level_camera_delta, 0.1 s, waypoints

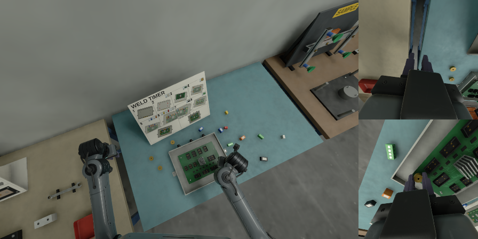R 235 820 50, 0 100 0, -96 0 28, 22. L -344 778 97, 0 100 0, 94 0 35, 22. Base. Camera 1714, 0 93 36, 100 0 0

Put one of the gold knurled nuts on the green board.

R499502500500505500509 L500500500500500500500 B500500500
